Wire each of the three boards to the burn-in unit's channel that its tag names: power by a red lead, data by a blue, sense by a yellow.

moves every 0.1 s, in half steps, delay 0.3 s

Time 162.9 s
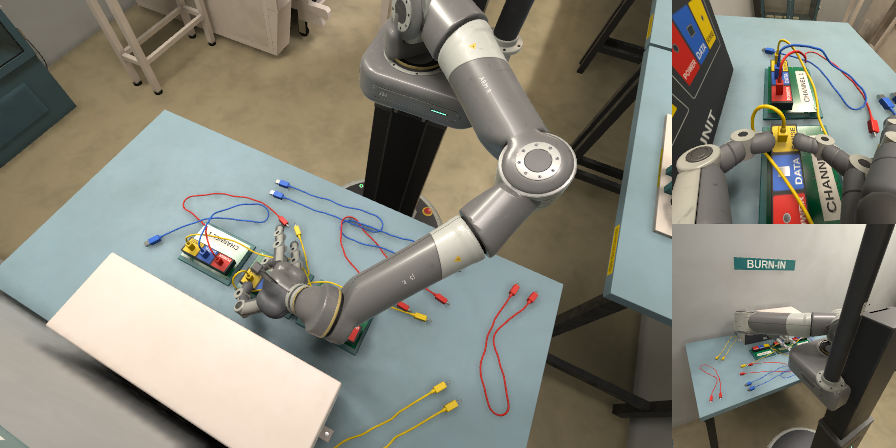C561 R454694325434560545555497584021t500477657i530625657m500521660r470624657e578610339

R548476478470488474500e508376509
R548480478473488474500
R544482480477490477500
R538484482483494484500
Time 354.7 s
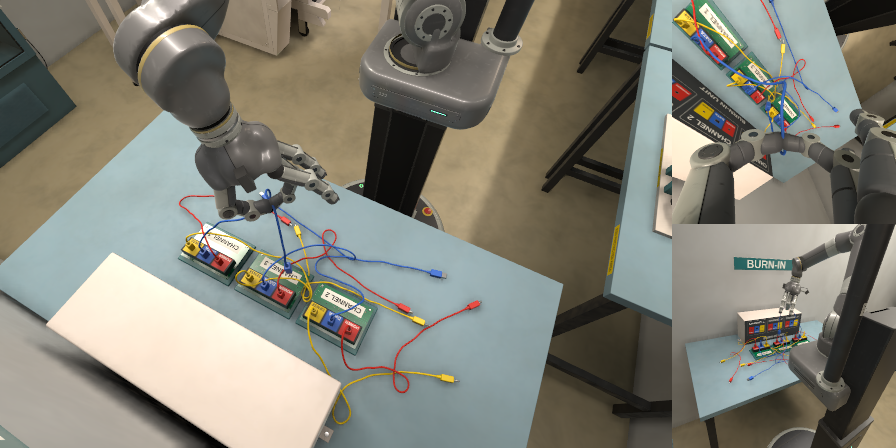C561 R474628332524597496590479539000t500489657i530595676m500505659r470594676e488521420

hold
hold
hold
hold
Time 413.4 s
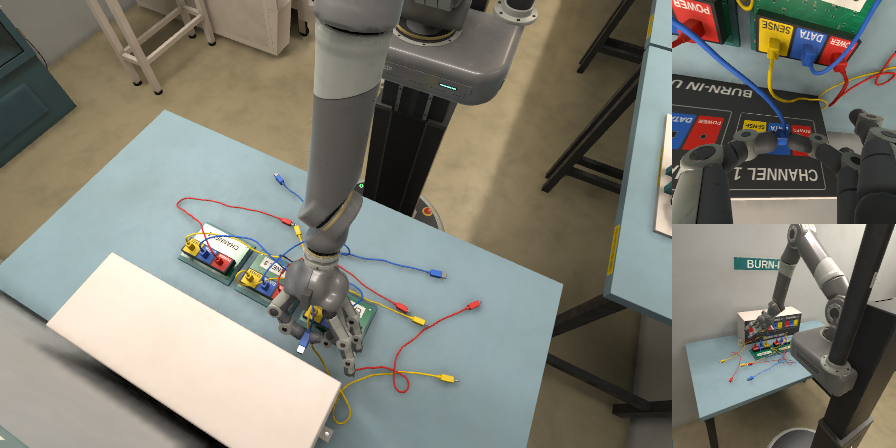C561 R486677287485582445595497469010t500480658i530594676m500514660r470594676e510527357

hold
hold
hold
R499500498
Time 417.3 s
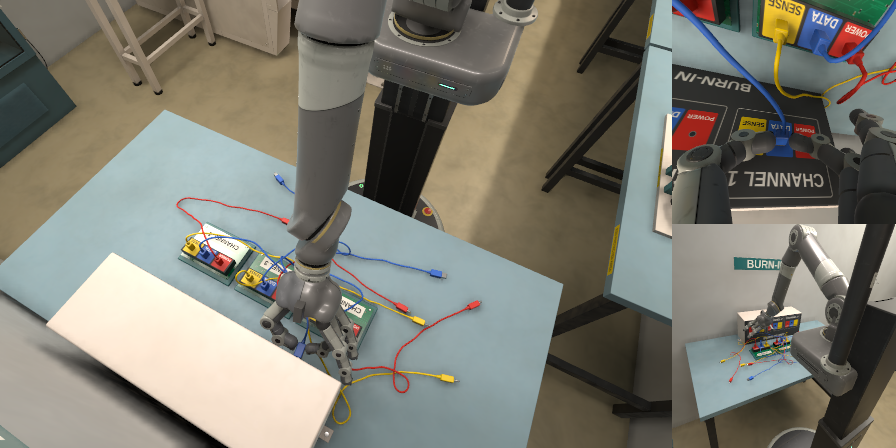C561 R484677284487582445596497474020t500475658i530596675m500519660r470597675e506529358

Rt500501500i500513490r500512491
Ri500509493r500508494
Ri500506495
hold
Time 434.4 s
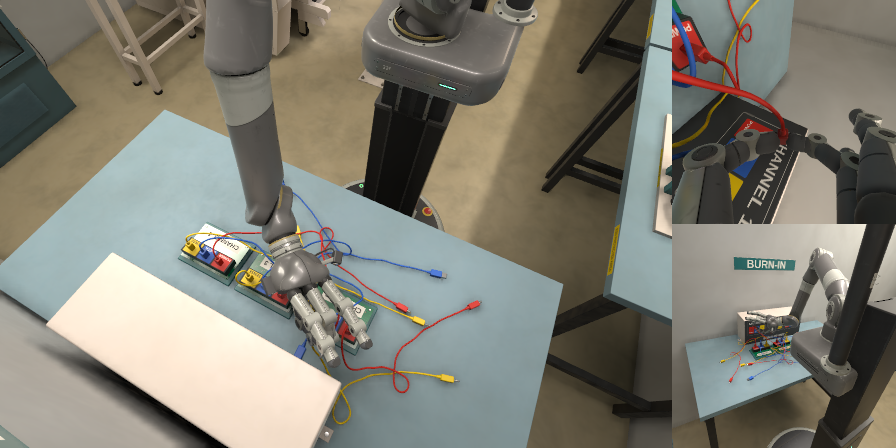C561 R496666283540532414537409483007t500483657i530593677m500513660r470594676e473549372

R500534496499500498500m500484491
R498540497t500511494m500480488r500501500
R496540493499500498500t500513493m500477486
R493534488t500515491m500474483
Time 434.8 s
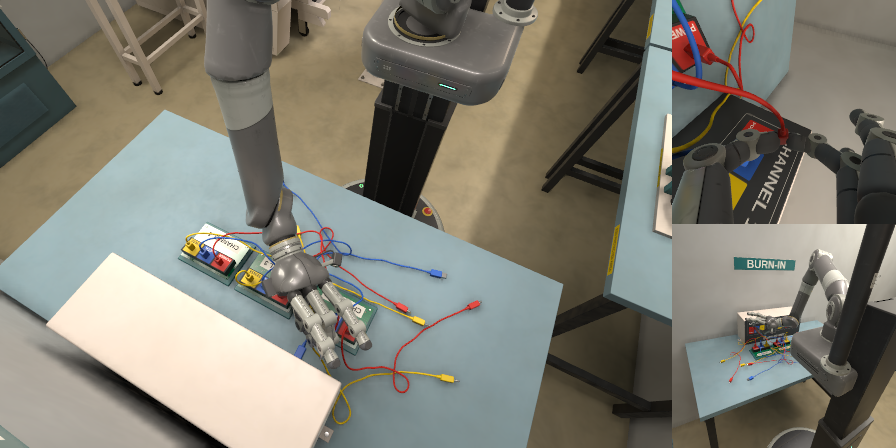C561 R496669283540532414537409483007t500483657i530595676m500513661r470594676e472554370

R491522485t500517490m500472481
R492508486t500518488m500469478
R494500487t500519488m500468477
R495500489500498500500t500518489m500471479r500499500
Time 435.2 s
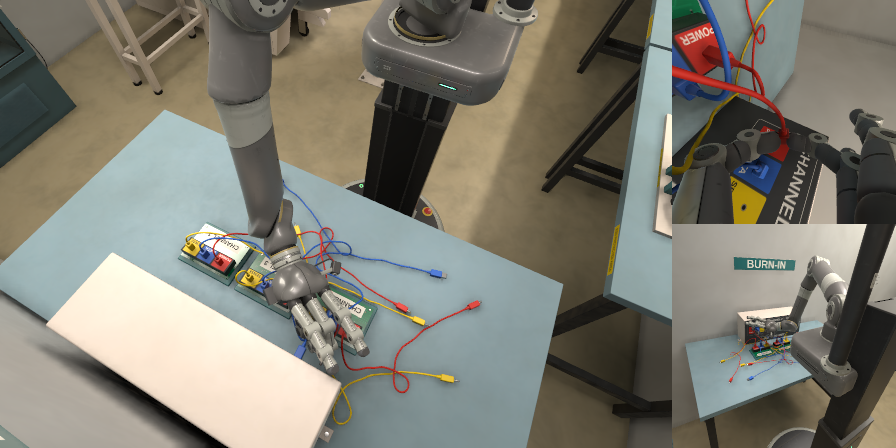C561 R494677280540532414537408483006t500484658i530594676m500513660r470595676e471561369

R494500490t500519488m500468477
R494500490
R495500489
hold
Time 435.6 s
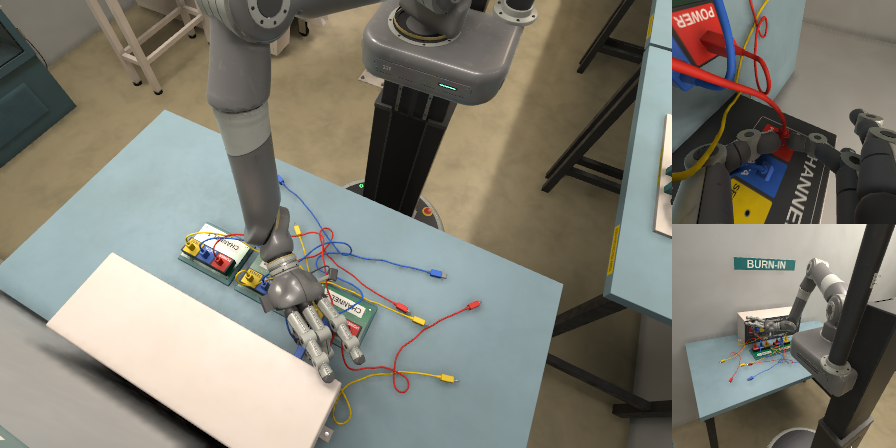C561 R493677278541531414536408484006t500484657i530594676m500513660r470594677e471562368

hold
R497500488
R495502484
R493502481
R495502480
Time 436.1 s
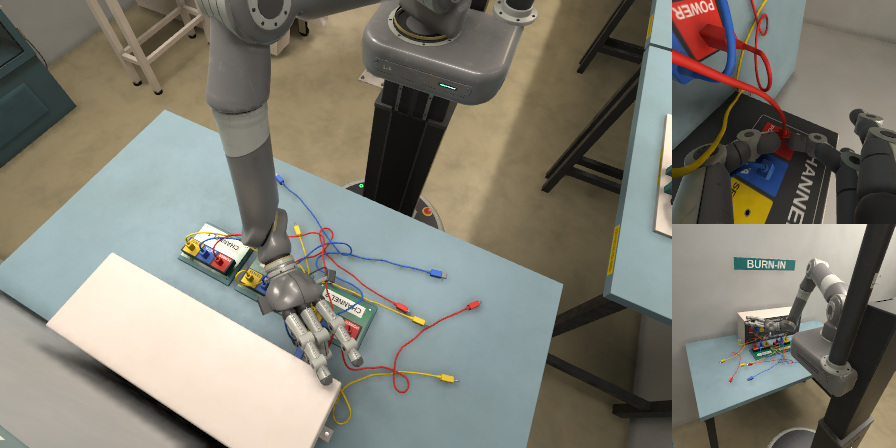C561 R493677278541531414536408484006t500484657i530594676m500513660r470594676e472562368

R496502482
hold
R495502480
hold
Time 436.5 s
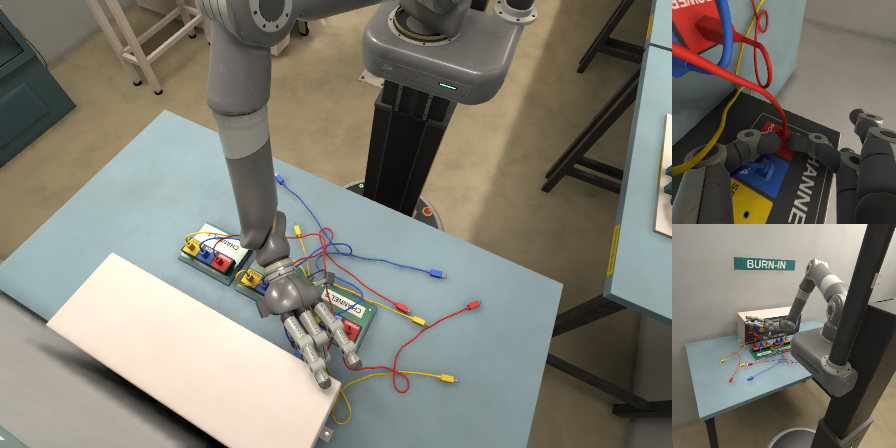C561 R492677277541531414536408484006t500484657i530594676m500513660r470594676e472563367

hold
R494502478
hold
R493502476
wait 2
R498502489
R502500499i500501500m500468478r500501500
R503500501t500513492i500508496m500476484r500508496
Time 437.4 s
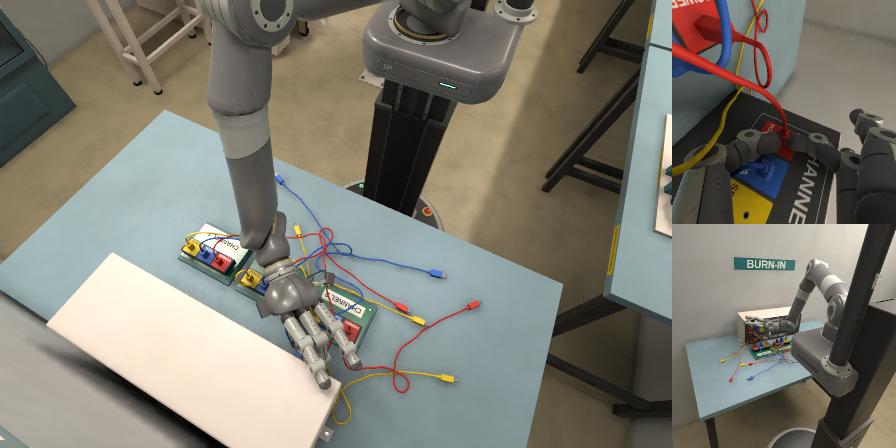C561 R492677277541532414536408484006t500484657i530594676m500513660r470594676e472563367

Rt500503497i500517491m500493494r500520489
Rt500495500i500522486m500505499r500523486
Rt500494501i500516490m500507500r500520487
Rt500494501i500515489m500507500r500514489
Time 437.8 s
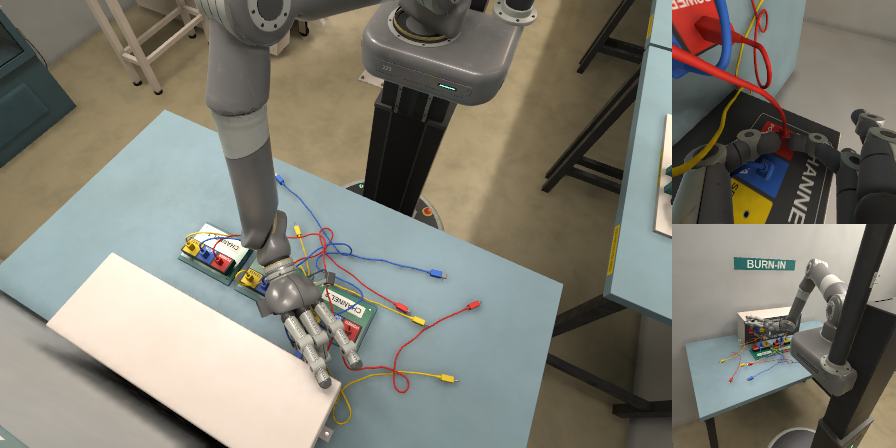C561 R492677277540531414536408484007t500483657i530605671m500514660r470606670e472562368

R500500500t500495501i500510492
Rm500501500
R498500504t500495501m500502501r500504496
R490492515i500503497
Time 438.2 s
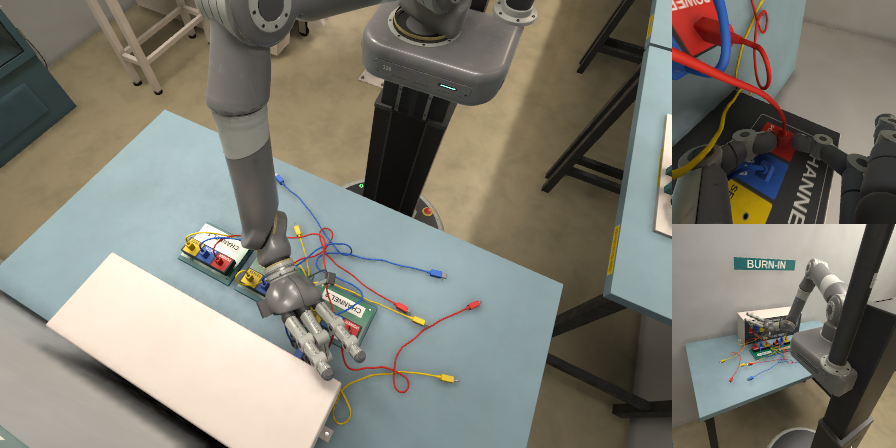C561 R493677277541531414536408484020t500477658i530623659m500521660r470622660e472562368

R483482529m500501500
R479470543503492498500e497464518
R479460550507484496500e501454518
R476448552508480498500t500505496
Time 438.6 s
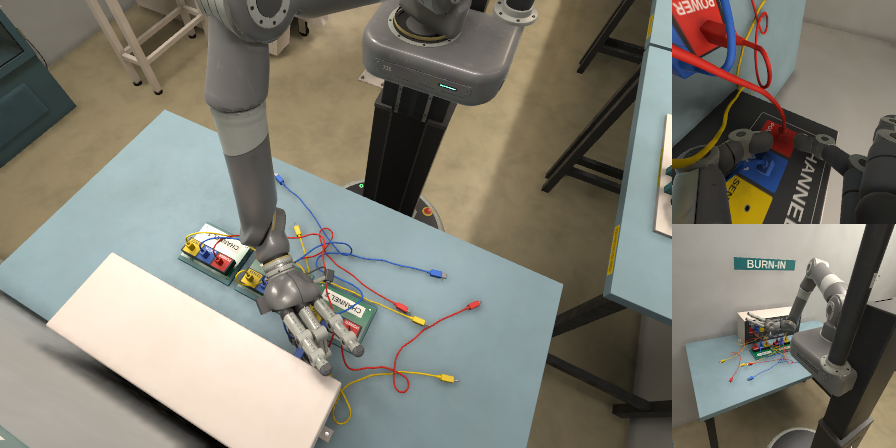C561 R491675280541531414537408484026t500473659i530622659m500522660r470622660e471560370

R478442548508480498500t500509494
R479446546508484498500t500517490
R482454544505488501500t500522487
R483464541t500527483
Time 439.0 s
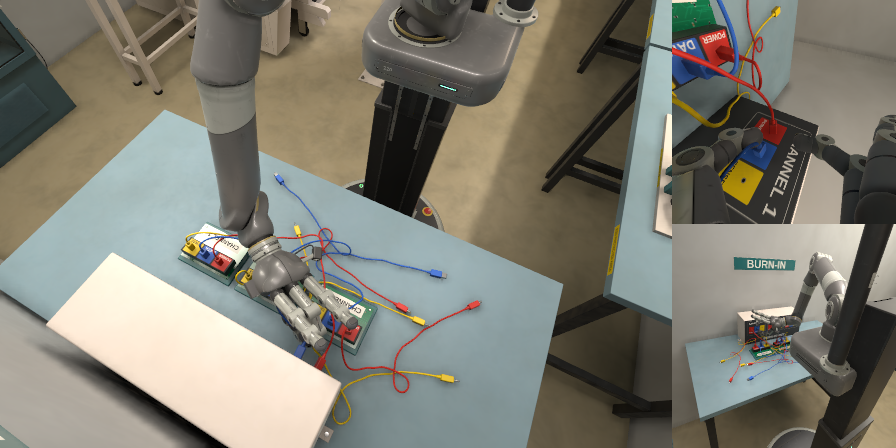C561 R490667288555533423534407484041t500458667i530622659m500521660r470622660e471552373

Rt500532480
R499494510498500501500t500532477m500504500 B500500500
Rt500530477m500508500
R495482519t500528477m500507500
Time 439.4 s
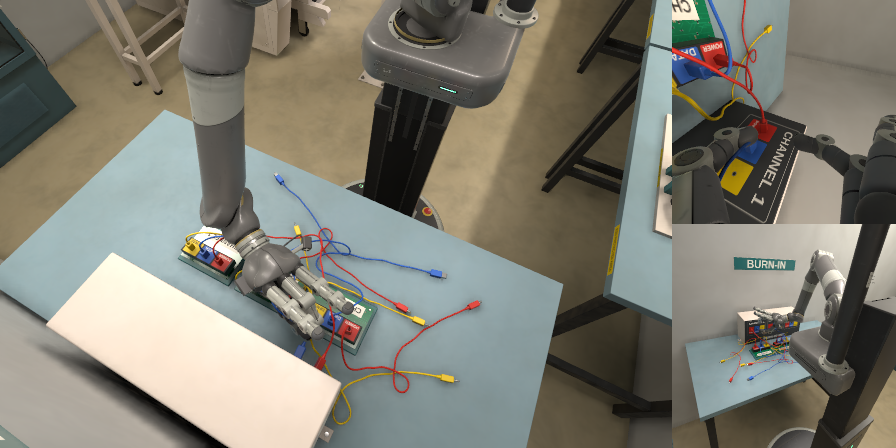C561 R490665289559531426532406487043t500455668i530622659m500522660r470622660e470551374

R498476520506502506500t500525479
Rt500526479
Rt500527480
R495478522t500528480
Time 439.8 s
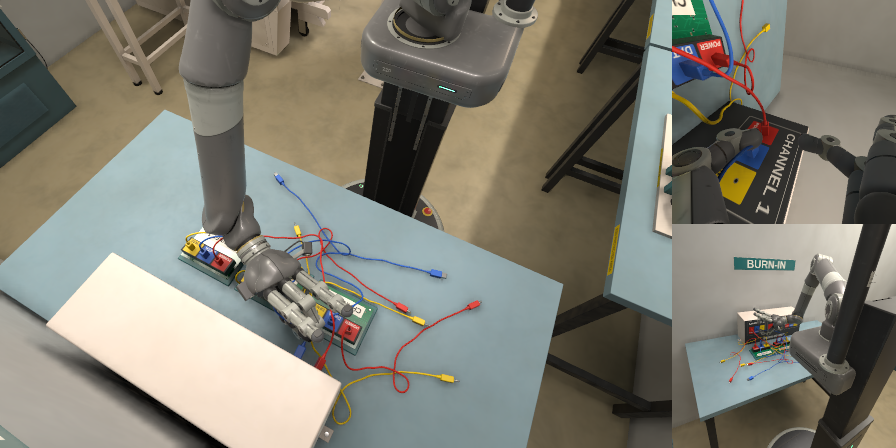C561 R490667288560529426531406488045t500461661i530622659m500529660r470622660e469555373

R494478520t500528480
R494478520t500529480
R495480519t500529480
R494480518t500529480
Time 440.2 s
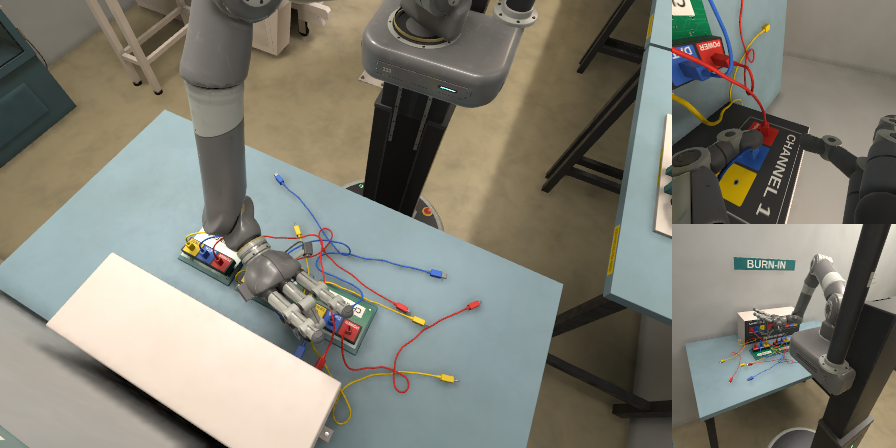C561 R490667288560529426531405488043t500462661i530622659m500529660r470622660e469556373

R494480518
hold
R496478516
R496480516
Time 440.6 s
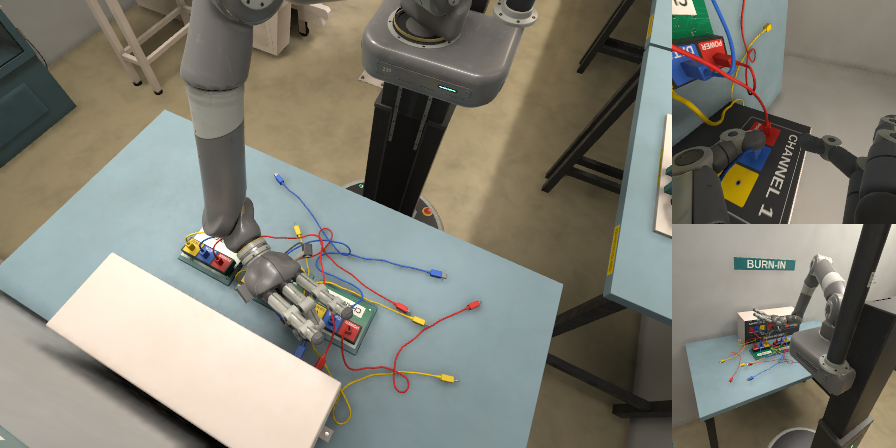C561 R490668288560529426531406488040t500466660i530622659m500529660r470622660e469557373

Rt500525481
Rt500522483
R493480519t500516491i500502498m500497500r500503497
R493484519t500513493i500504497r500504496
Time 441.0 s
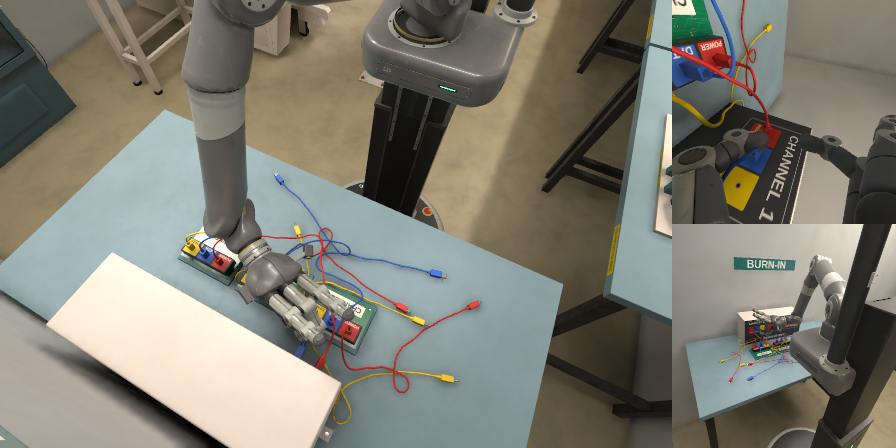C561 R491668287560529426531406488036t500470658i530622659m500529660r470622660e469557372

R490498511t500501501
R497512499t500496504i500502498
R502514499t500494505r500503497
R504512502t500493505
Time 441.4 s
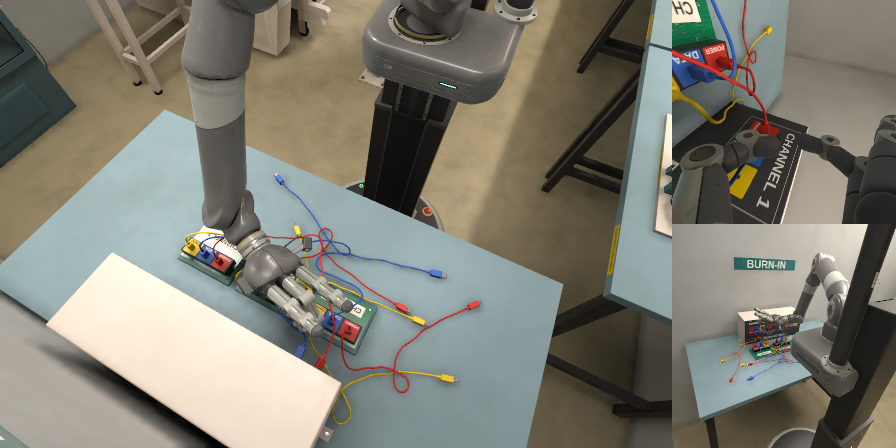C561 R489667291559531425532406487020t500484650i530624658m500526660r470622660e470554373

R501510502t500492504
Rt500492504
R497500499t500493503r500503497
Rt500494503
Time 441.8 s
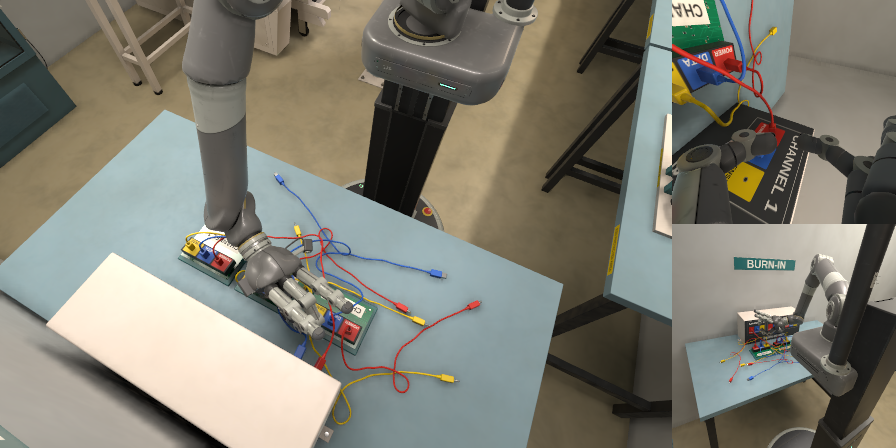C561 R490670290559532426533407486025t500477655i530624657m500526660r470621660e470556373

Rt500495502
Rt500496501r500503497
hold
Rr500503497
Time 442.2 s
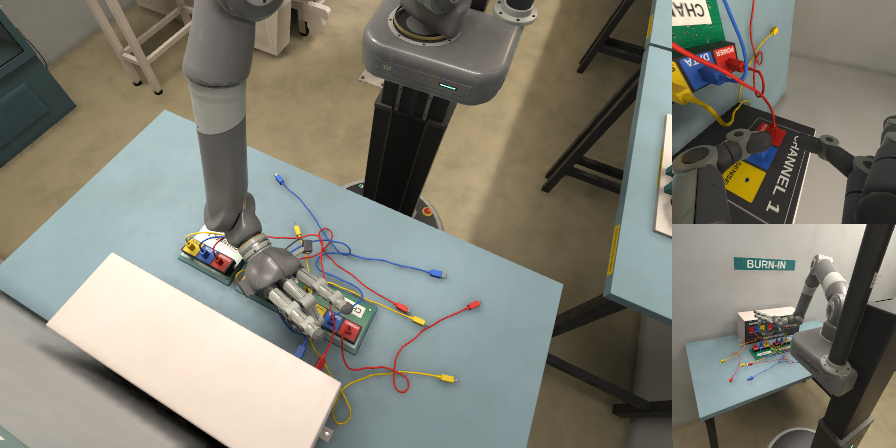C561 R490670290559532426533407486031t500472658i530624657m500526660r470620661e470556373

Rr500503497
R498496501t500504500m500496500r500506494
R495478508502500503500t500503499i500499501m500496499r500506495
R490460515506500510500t500510496i500495505m500487494r500504497
R490456511518498526500t500501499i500500499m500498499r500506495e547406500
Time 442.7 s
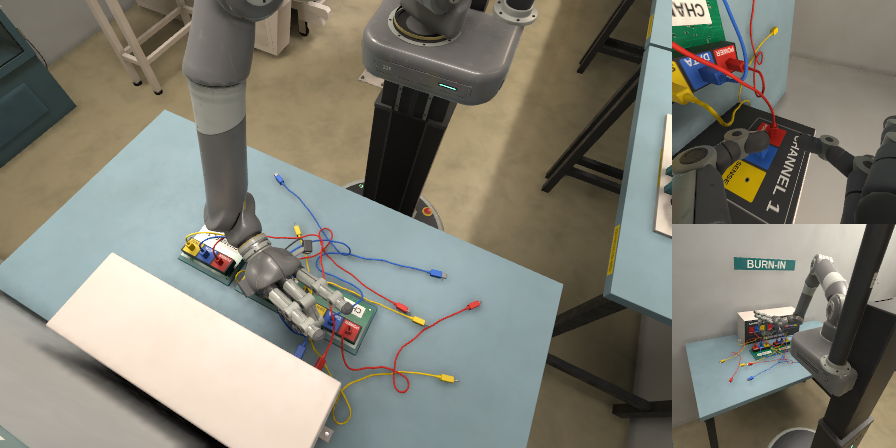C561 R490669290559532426533407486032t500470658i530624657m500526660r470618663e470556373

R490462499532498541500t500507497i500497502m500490496r500501499
R489466490539496549500t500499502i500503497m500504504r500503497
R489468486540496551500t500501500i500501500m500497500r500500499
R486472485540496546500t500499502i500503498m500506503r500504496
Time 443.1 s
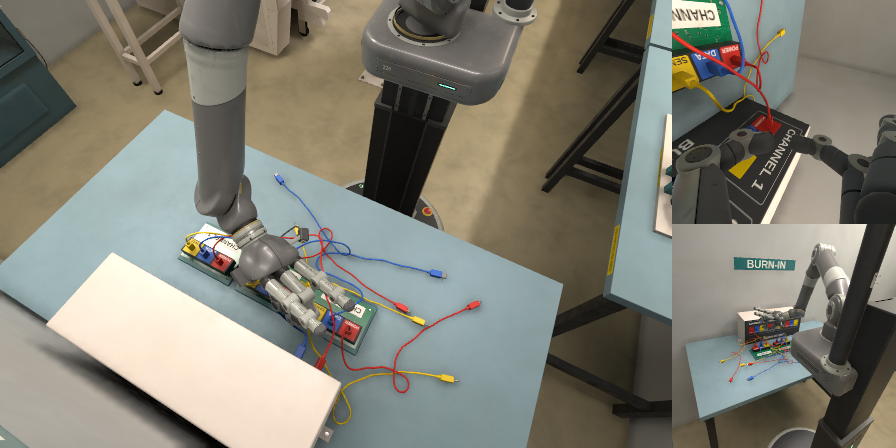C561 R487662293551552432550417474019t500476656i530622659m500518657r470623659e480537372

R484476482538494543500
R486480481537494541500r500503497
R491484482536494539500r500503497
R495488484536494537500r500503497
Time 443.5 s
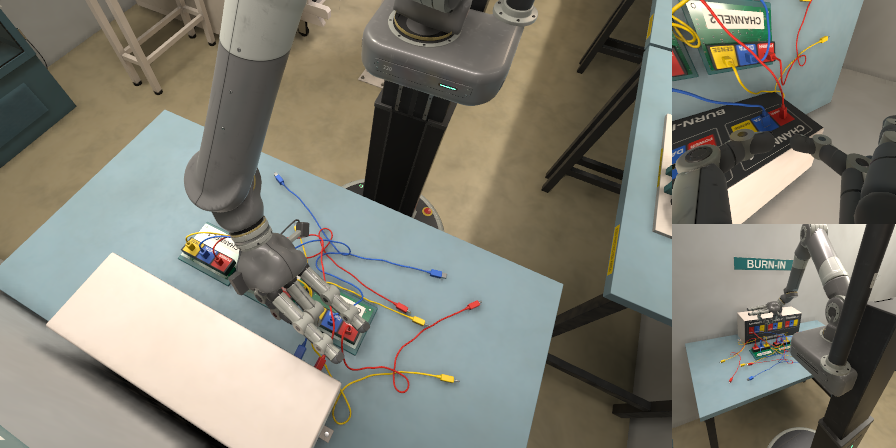C561 R483656290527585456577453456021t500476658i530625657m500520659r470621660e505521365

R496492486535494535500r500503497
R497496488533494531500r500503497
R498500492524494525500
R498504497517496516500r500503497
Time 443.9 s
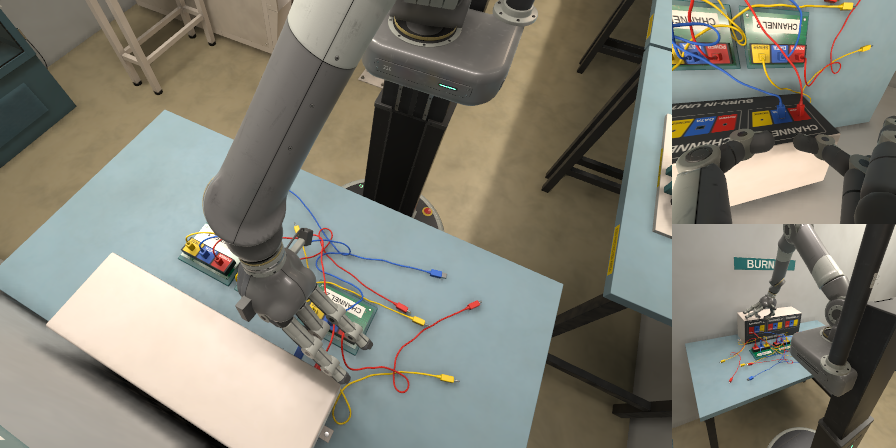C561 R481654287507597477586482452022t500476658i530625657m500521660r470619662e528521356

R499504498510500508500r500503497
hold
R500500500
Rr500506495
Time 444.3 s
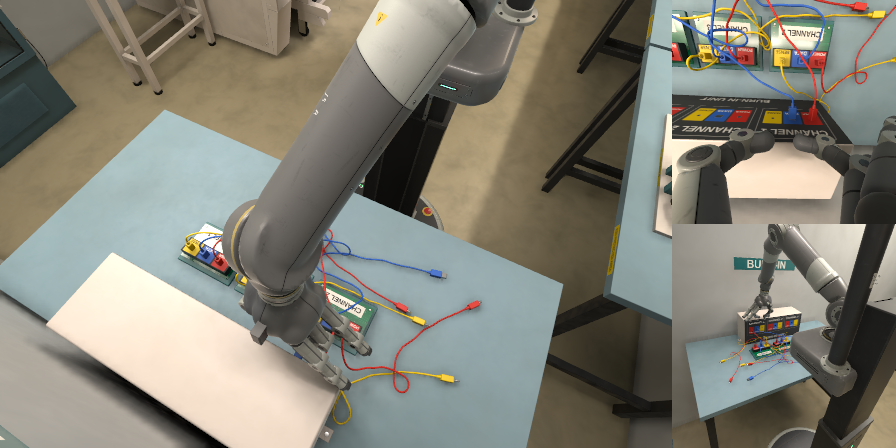C561 R480654286495599491588500453022t500476658i530625657m500521660r470616664e538526350

Rr500506495
hold
Rr500505496
Rr500505496
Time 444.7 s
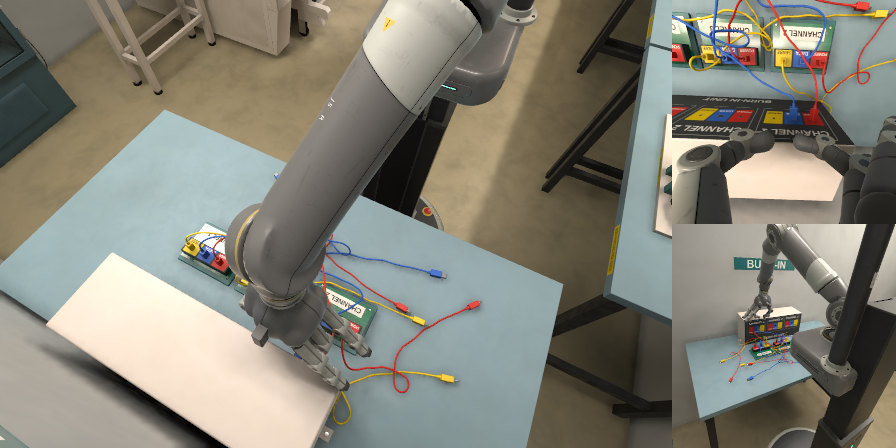C561 R480654286495599491588500453022t500476658i530625657m500521660r470617663e538526350

R500498500t500498500m500502501r500505496
R500478500r500504496
R500452500m500502500r500503497
R501428502493502497500
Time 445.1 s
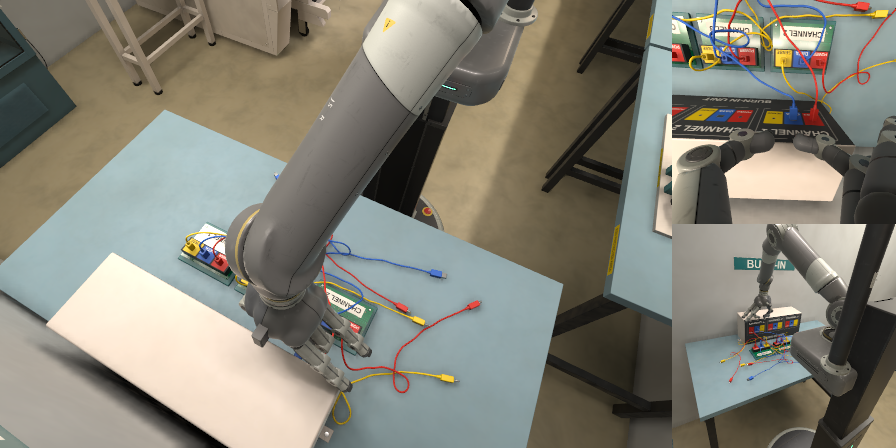C561 R480654286495599491588500453022t500476658i530625657m500522660r470622660e538526350

R500416504487506494500
R497432507473514486500
R498460508457522479500
R498480508453526477500
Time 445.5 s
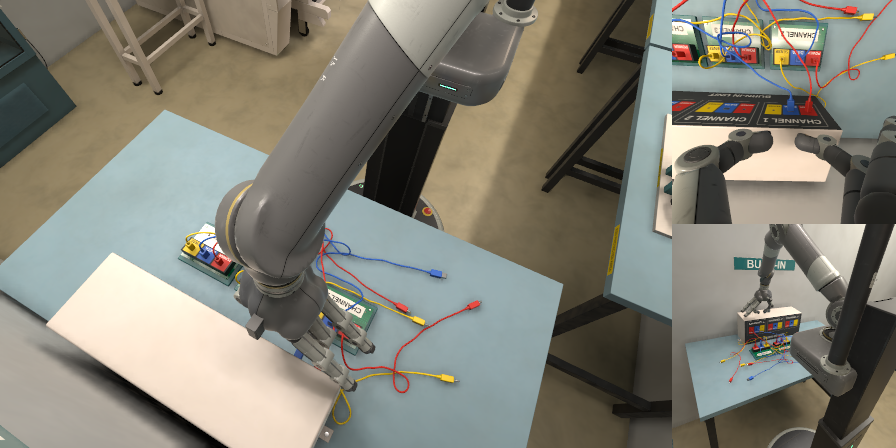C561 R480639287497599486587496452026t500474658i530625657m500523660r470624657e539517357

R498488508457524475500
R500496507459522476500
R500500507462520476500
R500504507465520477500
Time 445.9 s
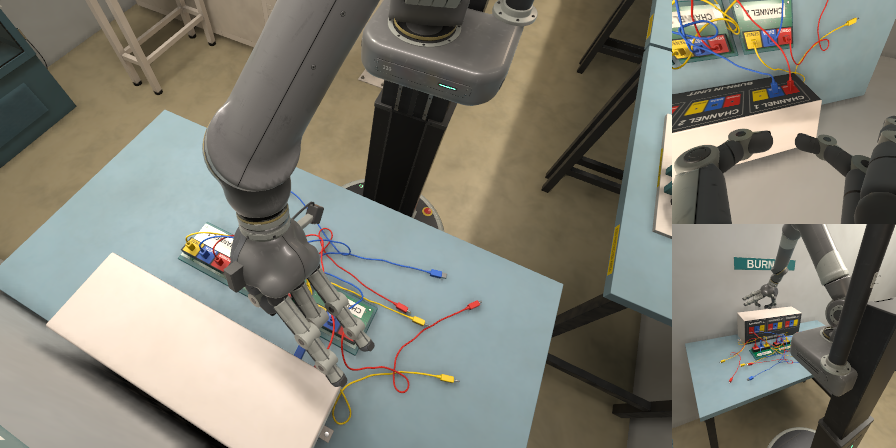C561 R481633287507589455575465443026t500474658i530625657m500524660r470625657e528506371

R500508507465520477500e435508523
R501514506464518475500e431518514
R501516506463520473500
R501526506459522471500
